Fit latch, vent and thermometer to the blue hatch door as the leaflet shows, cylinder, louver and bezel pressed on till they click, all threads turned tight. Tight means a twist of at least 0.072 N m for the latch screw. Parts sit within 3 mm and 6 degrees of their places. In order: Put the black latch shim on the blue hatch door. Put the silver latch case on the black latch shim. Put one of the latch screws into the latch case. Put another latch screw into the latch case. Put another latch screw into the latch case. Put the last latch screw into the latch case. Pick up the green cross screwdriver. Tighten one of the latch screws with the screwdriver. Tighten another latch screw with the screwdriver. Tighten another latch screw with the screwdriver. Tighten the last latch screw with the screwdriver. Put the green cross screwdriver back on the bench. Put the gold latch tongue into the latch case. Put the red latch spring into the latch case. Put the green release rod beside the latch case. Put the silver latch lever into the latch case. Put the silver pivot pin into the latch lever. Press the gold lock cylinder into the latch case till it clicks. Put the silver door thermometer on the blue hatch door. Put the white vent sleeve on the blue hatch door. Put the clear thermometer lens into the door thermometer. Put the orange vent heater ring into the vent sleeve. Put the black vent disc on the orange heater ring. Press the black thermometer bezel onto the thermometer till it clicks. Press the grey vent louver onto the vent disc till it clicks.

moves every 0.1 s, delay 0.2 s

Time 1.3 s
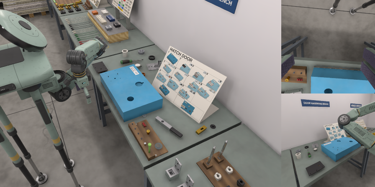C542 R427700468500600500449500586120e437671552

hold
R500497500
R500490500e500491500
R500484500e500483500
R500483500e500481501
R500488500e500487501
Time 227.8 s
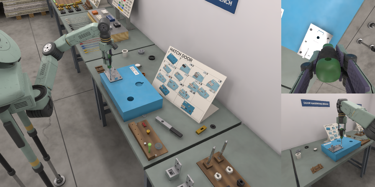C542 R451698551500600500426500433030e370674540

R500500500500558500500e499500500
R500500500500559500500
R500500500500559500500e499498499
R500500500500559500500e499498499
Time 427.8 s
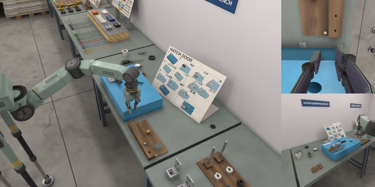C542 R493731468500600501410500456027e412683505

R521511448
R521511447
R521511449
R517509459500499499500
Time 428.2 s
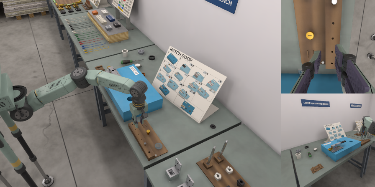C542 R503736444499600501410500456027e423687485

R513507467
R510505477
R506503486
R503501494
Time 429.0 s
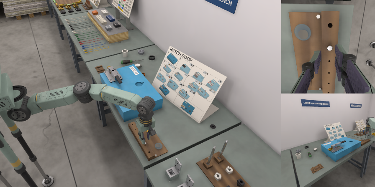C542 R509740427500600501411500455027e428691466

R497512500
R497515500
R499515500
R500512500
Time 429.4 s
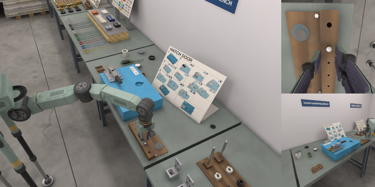C542 R508744428500600500410500456027e428693469

R500507499
R500504500
hold
R500500500
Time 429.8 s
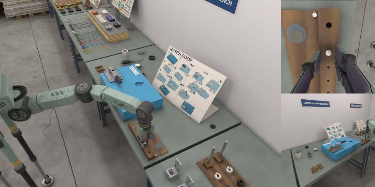C542 R508748428500600500410500456027e429694470

R500499500500500500480
hold
hold
hold
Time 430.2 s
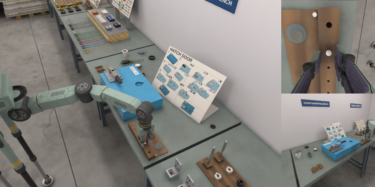C542 R508748428500600500410500456019e429694470

hold
hold
R500500500500500500495
hold
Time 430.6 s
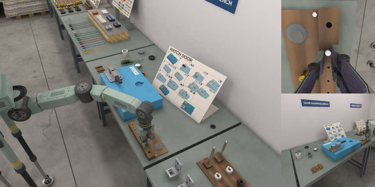C542 R508748428500600500410500456012e429694470

R500499500
R500494500
R500487500
R500481500
R499481499
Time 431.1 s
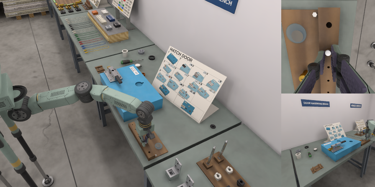C542 R508747428500600500410500456012e429694470

R499485500
R500490501
R501494500
hold
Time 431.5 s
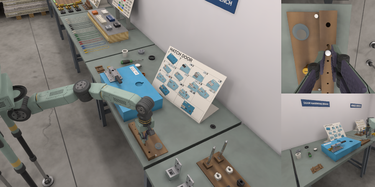C542 R508739427500600500410500456012e428690468

R500500500
hold
hold
hold
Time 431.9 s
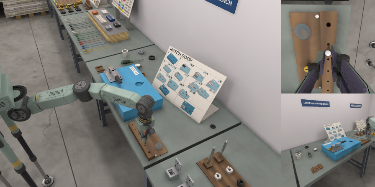C542 R508738428500600500410500456012e428690468

hold
R499501500
hold
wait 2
R500491501
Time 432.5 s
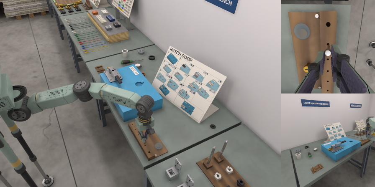C542 R508738428500600500410500456012e428690468

R498480503
R493470512497497498500
R487467523494492496500
R480477535490488494500
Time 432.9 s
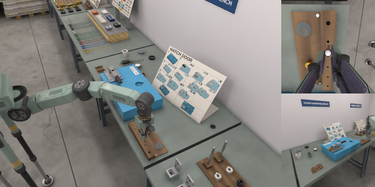C542 R507731430502600499411501454012e427686471

R475491541487485492500
R472500546486483491500
R471502548486483491500
R470503549487483489500
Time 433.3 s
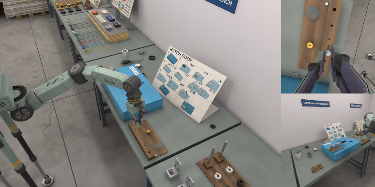C542 R497725447516597484423502436012e413683504

R471504548488484488500
R470504550489483487500
R471503549490484487500
R472503549491484487500
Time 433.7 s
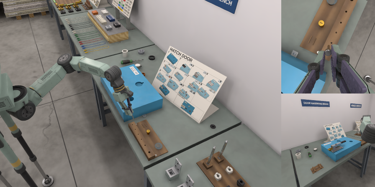C542 R486726466536590475440501420012e393686527

R472504549492483486500
R471504550493483485500
R471503549494484485500
R472503550496484485500
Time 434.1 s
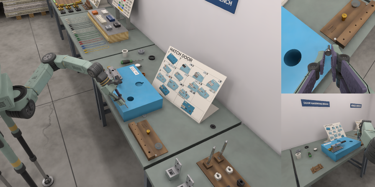C542 R473728488561576476463501407012e361695543

R471503551497483484500
R472503549498483484500
R471503550499483483500
R471503550500483484500
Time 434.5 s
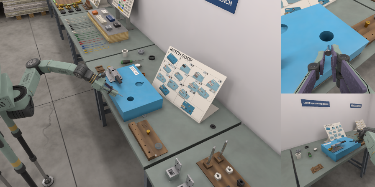C542 R459729513584554493491501400012e324711546

R471503551501483484500
R471503550502483484500
R471503550503483484500
R470503551504483484500
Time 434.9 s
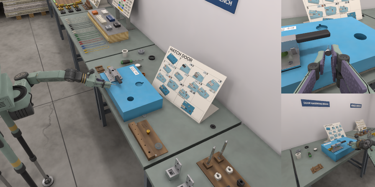C542 R447730535594532515516500401012e303735536

R471503550505483484500e486560458
R475503542505485487500e496552461
R480502533505488490500e507549465
R486502524504491493500e512541471
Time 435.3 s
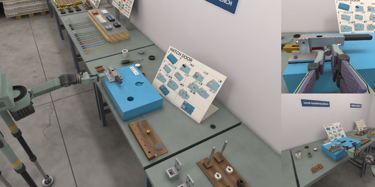C542 R434731556592508539539500408012e295760518

R492502516502494496500e511527481
R496501509501497498500e507514489
Re502505496
R500500500
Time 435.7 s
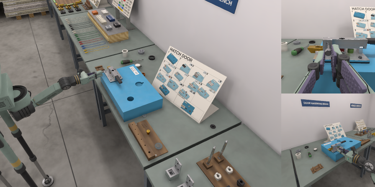C542 R430732564588500548548500412012e299772509

R500500499
hold
R502500501
R504500502500501499500e506504500
R505500502e509507499
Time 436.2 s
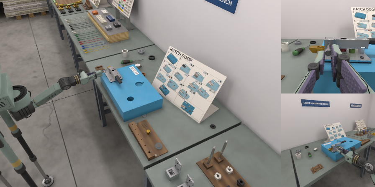C542 R430732564588500548548500412012e300772509

R505500502e509506499
R505500502e508504501
R504501502e506502502
R504500503e505501503
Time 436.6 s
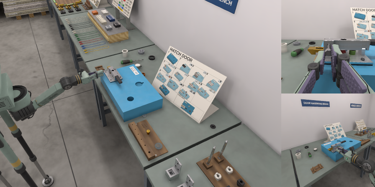C542 R432732565588499547547500412012e303774509

R504500503e505500503
R505500502e505500503
R505500502e505500503
R505500502e505500503
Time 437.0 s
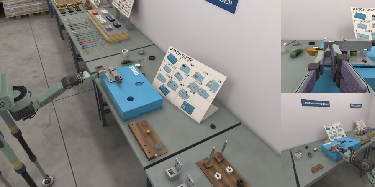C542 R434732566588499547547500412012e305775510

R505500502e504500503
R504500502e504499503
R504500502e504499503
R505500502e504499503
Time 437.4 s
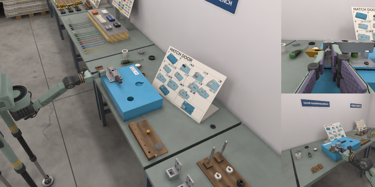C542 R436732567588499547547500412012e307775512

R505500502e505500503
R505500502e505500503
R505500502e504499503
R505500502e505499503
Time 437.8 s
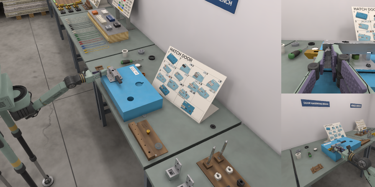C542 R438732568588499547547500412012e308775513

R505500502e504500503
R505500502e504499503
R505500502e504499503
R505500502e504498503
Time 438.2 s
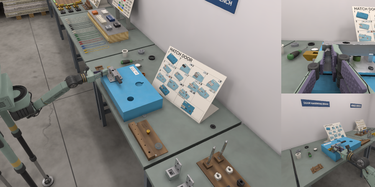C542 R441732569588499548548500412012e311774514

R505500502e504499503
Re503500502
R500500500
hold
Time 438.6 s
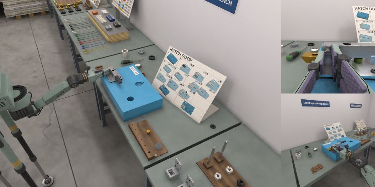C542 R442732570588499547547500412012e312774515

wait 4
R500500500500500500510
hold
hold
hold
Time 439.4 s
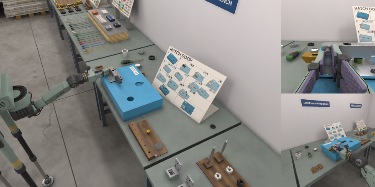C542 R442732570588499547547500412014e312774515

hold
R495500497e498503495
R488500493499500500518e496509486
R485494489499501501500e492504490
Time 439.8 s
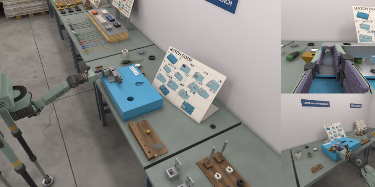C542 R442732570588499547547500412022e312775514

R488485485499503503500e487489505
R496486475496509510500e479466525
R504494461493517518500e475441540
R508500452492521523500e479427544
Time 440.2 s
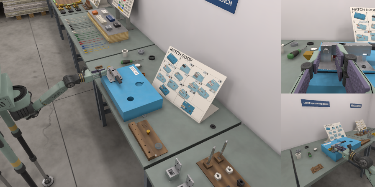C542 R437728564590504544544500410038e306770516

R510502448493522525500e491422543
R510502448495522526500
R509502450497522525500
R508501450499522526500
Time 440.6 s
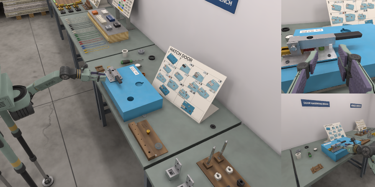C542 R440728543591538515515501401040e302738534

R508501450501522526500
R508500450503522525500
R508501450505522525500
R508501451508522524500
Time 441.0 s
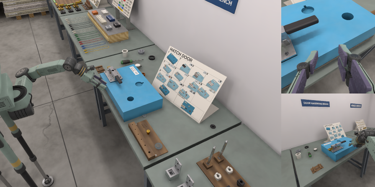C542 R443729521570571488482501402040e319713545

R508500452510522523500
R507500453511521522500
R507500453513521521500
R507500456513519519500
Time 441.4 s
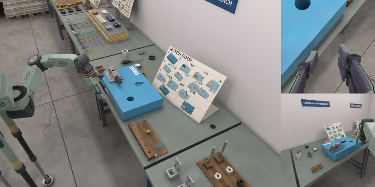C542 R446729499534592481451501413040e348693545

R506500462513517516500
R504500473510512511500
R503500481507508507500
R502500490504505503500
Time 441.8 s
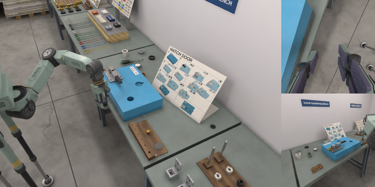C542 R448729483507600493430500428040e370682537

hold
R500500500500500500500
hold
hold
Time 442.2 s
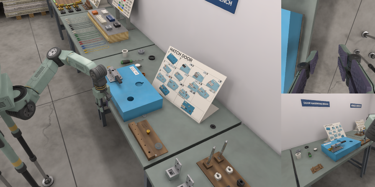C542 R449729478500600500424500435040e378678533

B503501500
B511505500
B521510500
B532514501
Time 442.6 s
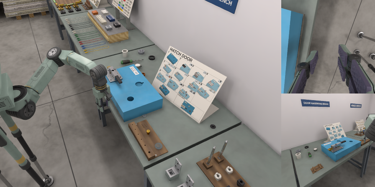C542 R449729478500600500425500434040e378678533

B541518501
B548521501
B553524501
B557525501
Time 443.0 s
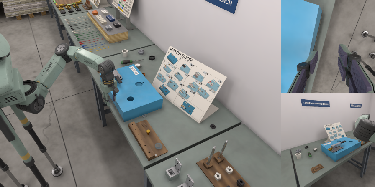C542 R462729494500600500425500434040e391678549

R500500500 B560526501
B559526501
B557525501
B552523501
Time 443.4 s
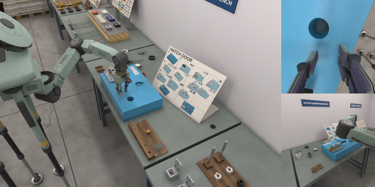C542 R480729516500600500425500434040e408678571

B546520501
B538517501
B529513500
B520509500
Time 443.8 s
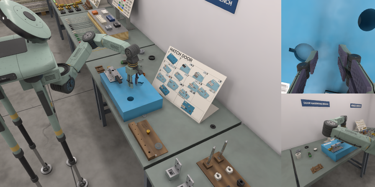C542 R494729534500600500425500434040e423678588

B509504500
hold
hold
hold
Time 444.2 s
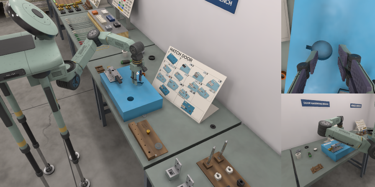C542 R498729539500600500425500434040e426678593

hold
hold
hold
R502500492
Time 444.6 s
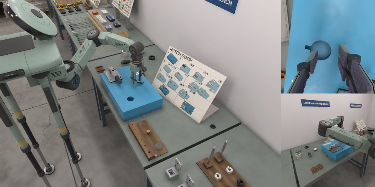C542 R498729538500600500425500434040e426678593

R504501481
R506502468
R508502457
R510502450e537503478
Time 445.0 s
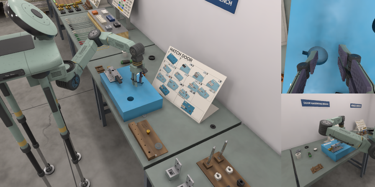C542 R499729533500600500425500434040e429678591

R511502448e541512476
R511502447
R510502445
R510502446
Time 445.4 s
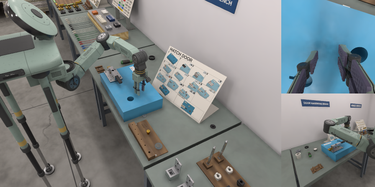C542 R504730508500600500425500434040e448679578

R510502447
R511502448
R511502447
R510502447
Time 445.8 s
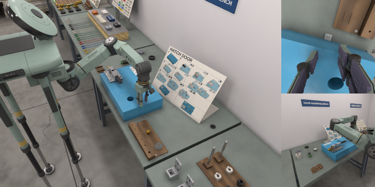C542 R508731484500600501425500434040e462677561

R510503447
R511506448
R510509453
R507517466
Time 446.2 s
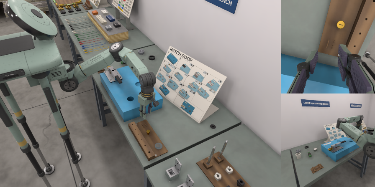C542 R512732460500600501425500434040e471678540

R504523481
R503521492
R501514498
R500506500
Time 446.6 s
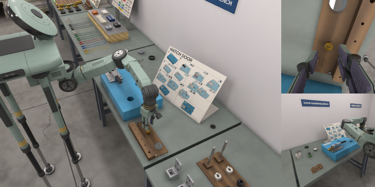C542 R515741450500600501425500434040e475683531

hold
hold
hold
R499507500500501500500
R499514500
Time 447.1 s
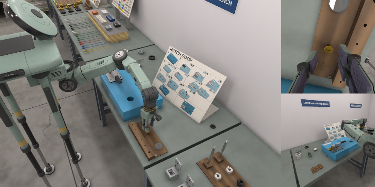C542 R515742450500600500425500434040e475683531

R499517501
R499515501
R500511500
R500509500
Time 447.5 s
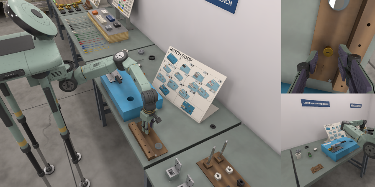C542 R514747450500600500425500434040e476686532

hold
hold
hold
R500500500500500500472
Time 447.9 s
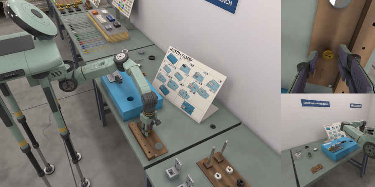C542 R514751450500600500425500434040e476687532

hold
hold
hold
hold
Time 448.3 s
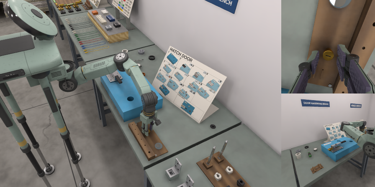C542 R514751450500600500425500434028e476687532

hold
hold
hold
R500495500
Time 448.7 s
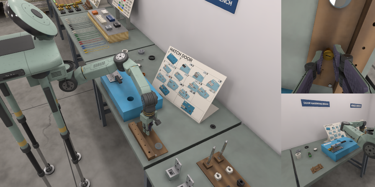C542 R514751450500600500425500434020e476687532

R500487500
R500482500
R500484500
R500489500
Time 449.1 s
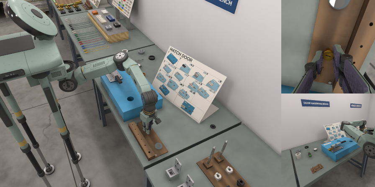C542 R514746450500600500425500434019e475685532

hold
hold
R500500500
hold
